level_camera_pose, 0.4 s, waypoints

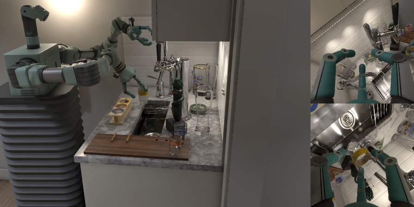R -86 493 1454, 58 78 23, 72 -63 29, 67, tips 0 -53 147, 32 14 152, -33 14 153. L -36 278 1693, 81 29 -51, -53 -2 -85, 43, tips 0 33 145, 24 -14 144, -24 -14 144. Base. Camera 678, -1 37 93, 100 2 0
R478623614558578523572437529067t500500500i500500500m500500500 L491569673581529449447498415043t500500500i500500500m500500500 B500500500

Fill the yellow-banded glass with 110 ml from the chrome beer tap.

R487623640557577527570437534052i486497498m514498498 L496568662577521440438500421060t500505501i509495503m491494503
